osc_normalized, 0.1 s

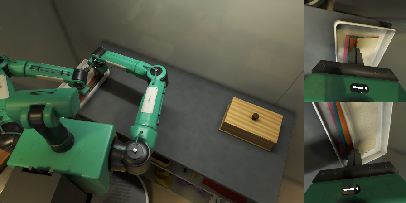R 651 137 52, 14 35 -93, 33 87 37, 2. L 489 197 44, 13 34 -93, 33 87 36, 2. Base. Camera -203 -361 1132, 54 9 -84, 16 -99 -1

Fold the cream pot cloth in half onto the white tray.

[-0.001, -0.011, -0.008, 0.000, 0.000, 0.000, 0.96, -0.008, -0.009, -0.008, 0.000, 0.000, 0.000, 0.92, 0.000, 0.000, 0.000]
